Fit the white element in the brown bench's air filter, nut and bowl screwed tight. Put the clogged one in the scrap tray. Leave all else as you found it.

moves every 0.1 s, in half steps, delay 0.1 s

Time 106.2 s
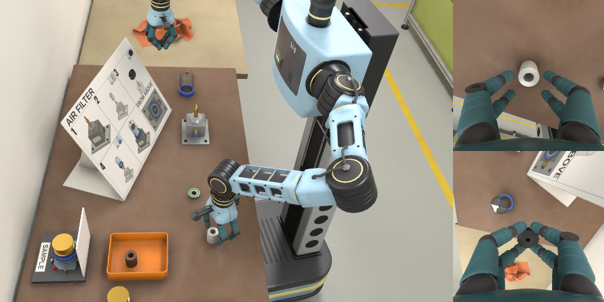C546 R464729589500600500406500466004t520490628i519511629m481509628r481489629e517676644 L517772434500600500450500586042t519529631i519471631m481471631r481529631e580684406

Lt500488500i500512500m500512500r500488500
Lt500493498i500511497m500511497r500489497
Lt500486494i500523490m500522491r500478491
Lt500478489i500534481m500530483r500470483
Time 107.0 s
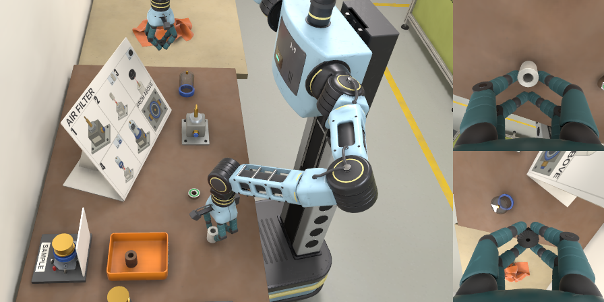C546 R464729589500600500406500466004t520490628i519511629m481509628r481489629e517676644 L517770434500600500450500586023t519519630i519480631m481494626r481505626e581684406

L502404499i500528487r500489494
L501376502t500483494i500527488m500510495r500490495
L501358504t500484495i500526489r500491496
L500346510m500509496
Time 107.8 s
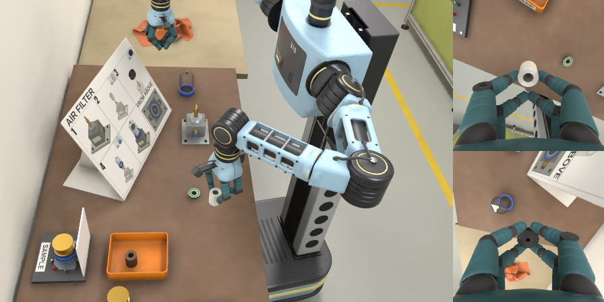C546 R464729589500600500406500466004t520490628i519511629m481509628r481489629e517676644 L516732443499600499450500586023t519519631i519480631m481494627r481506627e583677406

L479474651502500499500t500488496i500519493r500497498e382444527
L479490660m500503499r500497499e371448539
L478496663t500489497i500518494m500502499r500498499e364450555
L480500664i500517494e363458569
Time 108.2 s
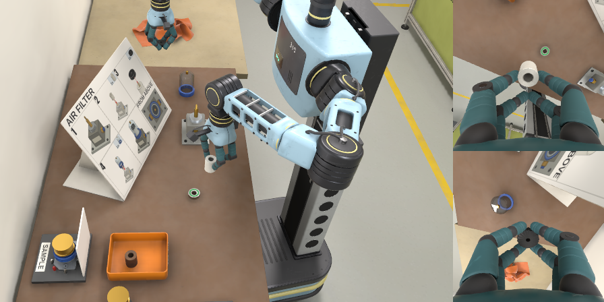C546 R464729589500600500406500466004t520490628i519511629m481509628r481489629e517676644 L512729467500600499450501586024t519519631i519480631m481494627r481507627e563669411

L480500664e365460585
L480500664t500490496m500501499r500498499e371466598
L481500666t500490497i500516495m500501500r500499500
L481500666t500491497i500515495m500500499r500500501
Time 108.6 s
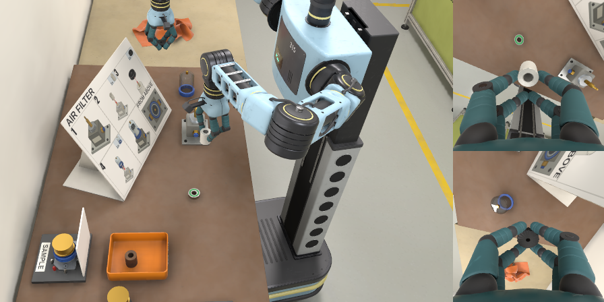C546 R464729589500600500406500466004t520490628i519511629m481509628r481489629e517676644 L508729493500600499450501586024t519519631i519480631m481493627r481507627e542662426

L481500666t500490497i500516495m500501500r500499500
L480500664m500502499
L480500664
L481502660m500501499
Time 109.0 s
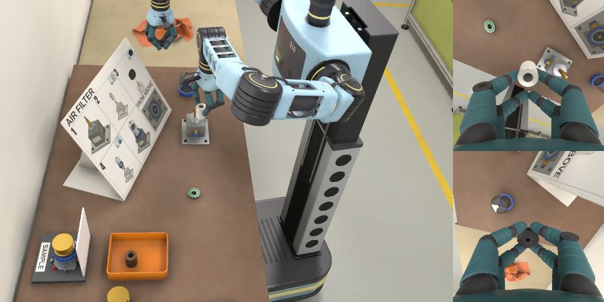C546 R464729589500600500406500466004t520490628i519511629m481509628r481489629e517676644 L504729518501600499450502586024t519519631i519479631m481493627r481507628e527661447

L485516642e457510631
L490538607
L495550566
L498550533
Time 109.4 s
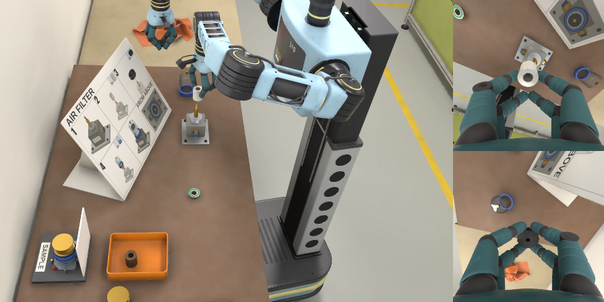C546 R464729589500600500406500466004t520490628i519511629m481509628r481489629e517676644 L501733537501600499450501586024t519519631i519479631m481493627r481507628e521664465

L500536513
L503522503
hold
hold
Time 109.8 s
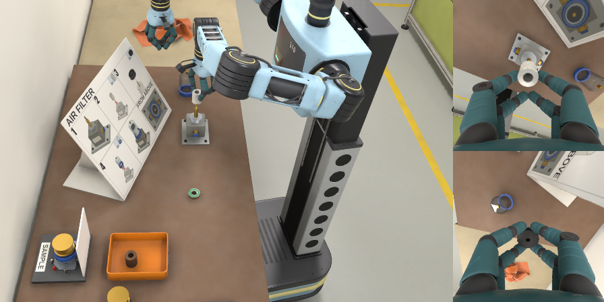C546 R464729589500600500406500466004t520490628i519511629m481509628r481489629e517676644 L501738539500600500450500586024t519519631i519479631m481493627r481507627e520666467

L503500500
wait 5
L502500496
hold
hold
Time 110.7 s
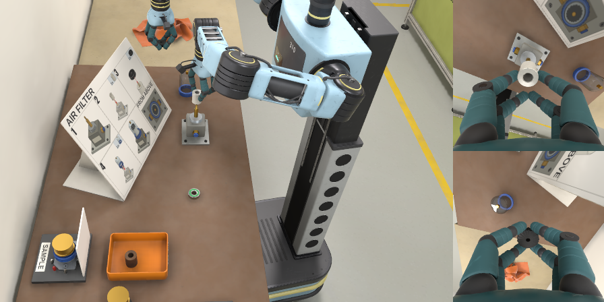C546 R464729589500600500406500466004t520490628i519511629m481509628r481489629e517676644 L501738539500600500450500586024t519519631i519479631m481493627r481507627e520666467

hold
hold
L503506500
L503516500
L503526500
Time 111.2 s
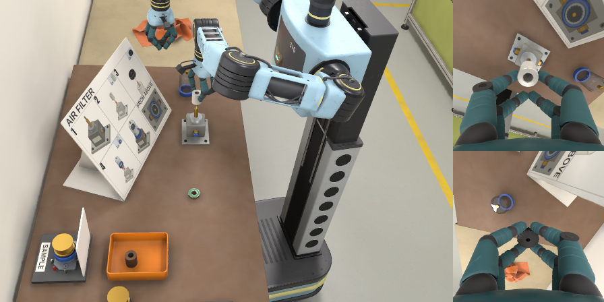C546 R464729589500600500406500466004t520490628i519511629m481509628r481489629e517676644 L501739539500600500450500586024t519519631i519479631m481493627r481507627e520666467

L503530500
L502532499
L502534499
L502536499
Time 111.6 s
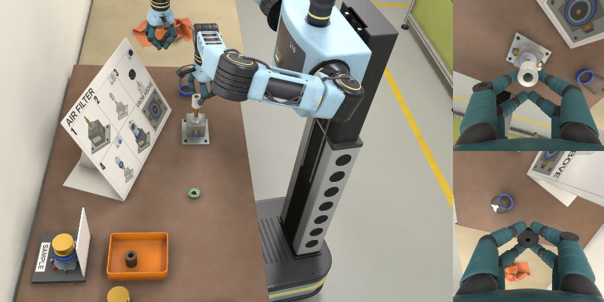C546 R464729589500600500406500466004t520490628i519511629m481509628r481489629e517676644 L501743539500600500450500586024t519519631i519479631m481493627r481507627e519669468

L502538499
L502538499
L504538499
L504530499
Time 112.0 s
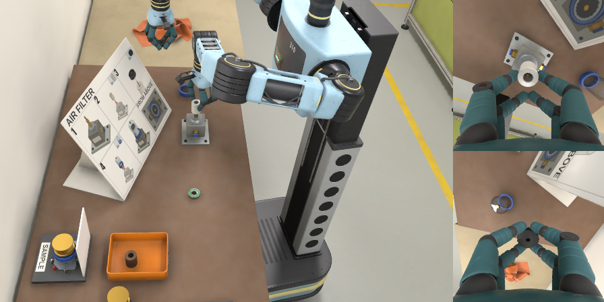C546 R464729589500600500406500466004t520490628i519511629m481509628r481489629e517676644 L501750539500600500450500586024t519519631i519479631m481493627r481507627e518672469

L503522500
hold
Lt500493498i500513496m500501500r500499499
Lt500498500i500504499r500499500
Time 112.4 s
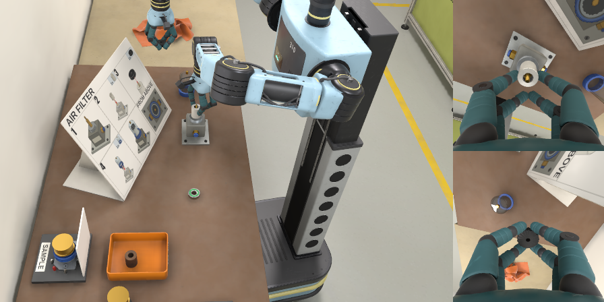C546 R464729589500600500406500466004t520490628i519511629m481509628r481489629e517676644 L501753539500600500450500586024t519519631i519479631m481493627r481507627e518673469

Lt500501500i500499500m500499500r500501500
Lt500503500i500497500m500497500r500504500
L503500497t500505499i500495499m500495500r500506500
Lt500511499i500490499m500484502r500517502
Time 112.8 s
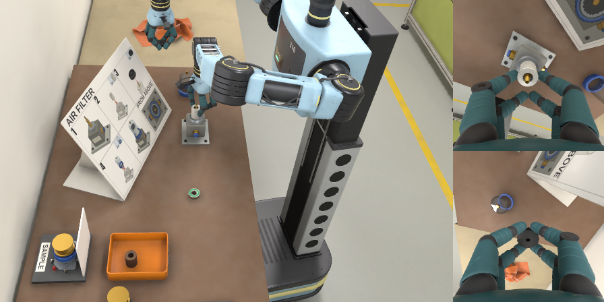C546 R464729589500600500406500466004t520490628i519511629m481509628r481489629e517676644 L501753540500600500450500586030t519522631i519476632m481490627r481510627e518673469

Lt500507500i500493499m500483503r500517503
Li500497500m500485503r500515503
Lm500491502
Lr500505501
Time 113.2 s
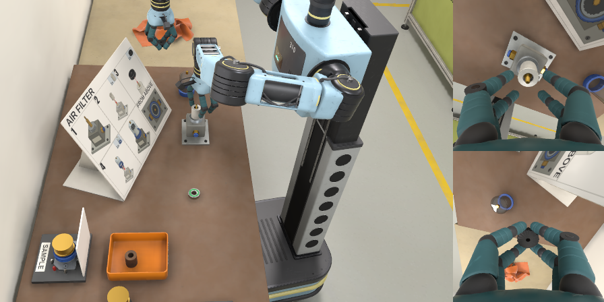C546 R464729589500600500406500466004t520490628i519511629m481509628r481489629e517676644 L501754539500600500450500586043t519529631i519470631m481474630r481526631e518673469

Lm500497501
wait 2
L502488499
L502474499
L502448499
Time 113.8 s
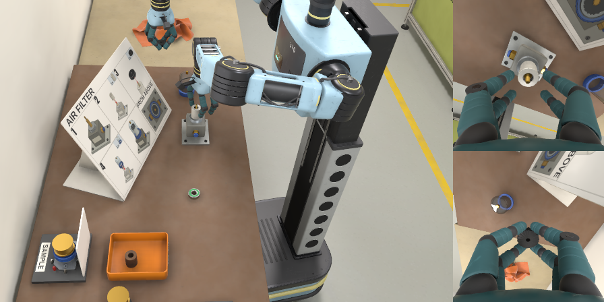C546 R464729589500600500406500466004t520490628i519511629m481509628r481489629e517676644 L501753539500600500450500586043t519529631i519471631m481471631r481529631e518672469

R505498496500498500500 L503424495t500501500i500499500m500499500r500501500
R508498488500494500500 L505400481
R518500475500486500500 L508390457t500503500i500497500m500497500r500504500
R532500451500470500500 L512412417m500497500r500503500
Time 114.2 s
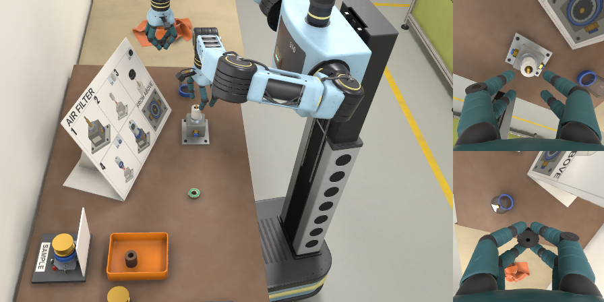C546 R465729588500600500407500464004t520490628i519511629m481509628r481489629e517676644 L501741538500600500449500586044t519530631i519470631m481471631r481529631e520666464

R549502424500454500500 L516444381t500504500i500495500m500495500r500505500
R564502395500438500500 L520472354
R579504376500426500500 L521488340t500505500i500495500m500495500r500505500e564490364
R587504364500416500500 L522496337m500496500
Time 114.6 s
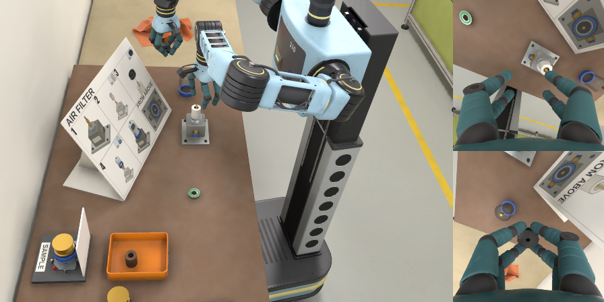C546 R472730576500600500419500442004t520490628i519511629m481509628r481489629e512674640 L503731520499600501450499586052t519534631i519466631m481466631r481534631e528662445

R593504359500412500500e432472421 L523500339t500505500i500495500m500495500r500505500
R595506357499410498500e428472403 L524502340
R593510359499412498500e430474392 L522500344t500504500i500496500m500496500r500504500
R585526371499420498500 L522500360m500497500r500503500
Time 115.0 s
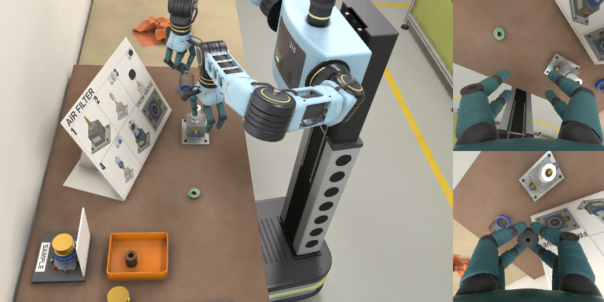C546 R486731554499600501454501411004t520490628i519511629m481509628r481489629e501670626 L506731495499600501450499586061t519539631i519461631m481462631r481538631e543664425

R572544389497432500500 L519498381
R551562427497454500500 L515490418
R528570462 L509484451
R513562487 L503484479
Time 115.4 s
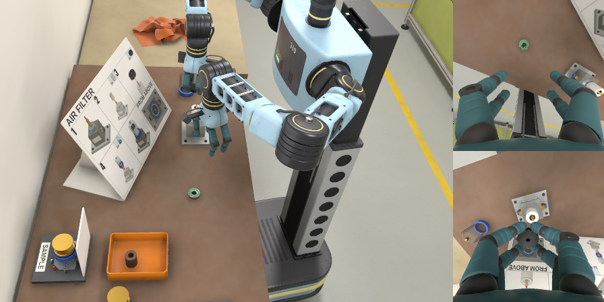C546 R496738537499600501488501401004t520490628i519511629m481509628r481489629e493671612 L508730477500600501450499586065t519541631i519460631m481460631r481540631e555666415

R504548499499496498500
R503528503 L502496499
R501514502
hold
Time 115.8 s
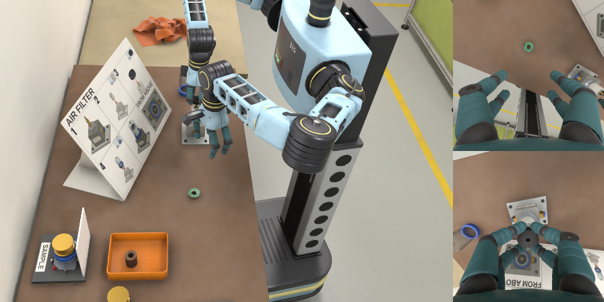C546 R497745536500600500490500400004t520490628i519511629m481509628r481489629e492674611 L508729475500600500450500586065t519541631i519460631m481460631r481540631e555666415

R503500500498500501500
hold
hold
R501500502
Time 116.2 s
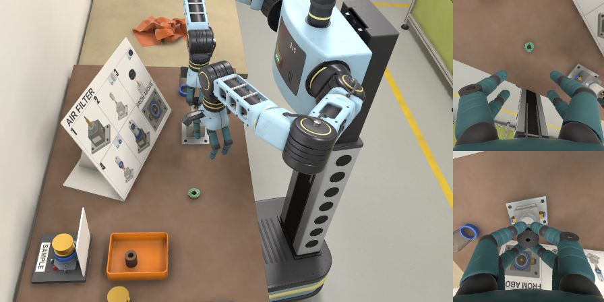C546 R497745536500600500490500400004t520490628i519511629m481509628r481489629e492674611 L508729475500600500450500586065t519541631i519460631m481460631r481540631e555666415

hold
L503500503
hold
hold
hold
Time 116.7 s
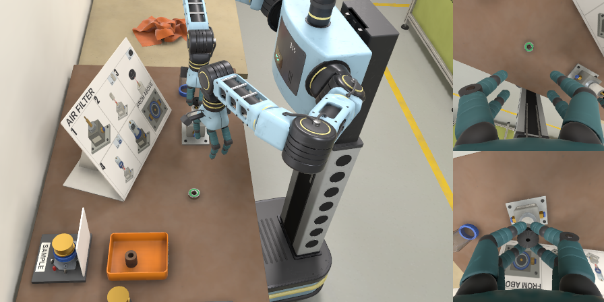C546 R497746536500600500490500400004t520490628i519511629m481509628r481489629e492674611 L508729475500600500450500586065t519541631i519460631m481460631r481540631e555666415

L501498502
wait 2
R501500502
R501504502
R501508502
R501510502
R501512502
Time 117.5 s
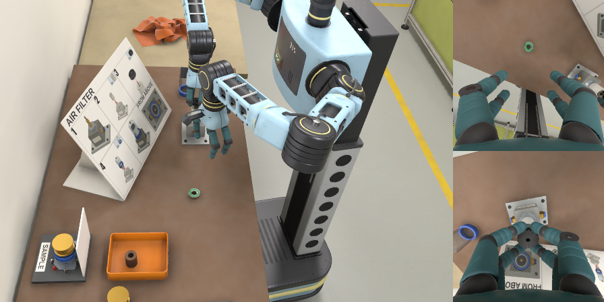C546 R497747536500600500490500400004t520490628i519511629m481509628r481489629e492675611 L508729475500600500450500586065t519541631i519460631m481460631r481540631e555666415

R501512502
R501512502
R503512500
hold
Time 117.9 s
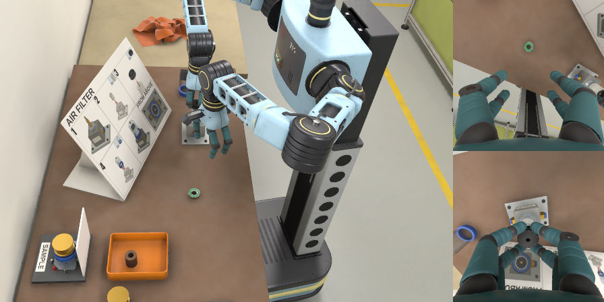C546 R497749536500600500491500400004t520490628i519511629m481509628r481489629e492676611 L508729475500600500450500586065t519541631i519460631m481460631r481540631e555666415

hold
R503502500
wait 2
R503502500500550500500t499509496i500482490m500483491r500519490e499498496
R501502502500598500500t499508497i500484492m500485492r500517491
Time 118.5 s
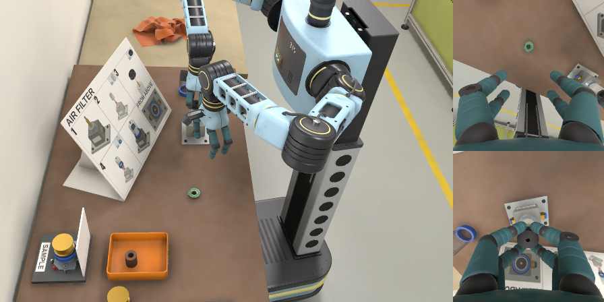C546 R497749536500600500489500401004t520490628i519510629m481509628r481489629e492676611 L508729475500600500450500586065t519541631i519460631m481460631r481540631e555666415

R501502502500638500500t499507497i500485493m500487493r500516492
R501502502500654500500i500486494m500487494r500515493e500500503
R501504502499660498500t499506498i500487494m500488494r500514494
R501504502497660500500
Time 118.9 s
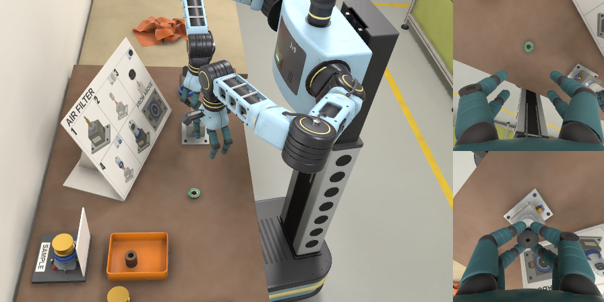C546 R497749537500600500427500431005t520489628i519511629m481510629r481489629e492676610 L508729475500600500450500586065t519541631i519460631m481460631r481540631e555666415

R501504502498662501500i500487494e500498500
R503504500500662500500i500488494m500489495r500513494
R503504500500662500500
R503504500500662500500t499506498i500489495m500490496r500512495
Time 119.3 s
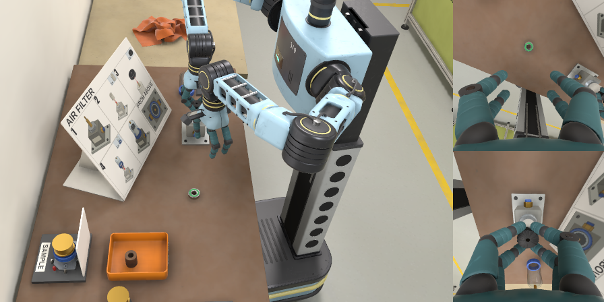C546 R497749537500600500401500513006t520489629i519511629m481510629r481489629e492676611 L508729475500600500450500586065t519541631i519460631m481460631r481540631e555666415

R503504500500662500500m500490495e500500503
R503504500498662501500t499505498
R503504500498662501500
R503504500500662500500
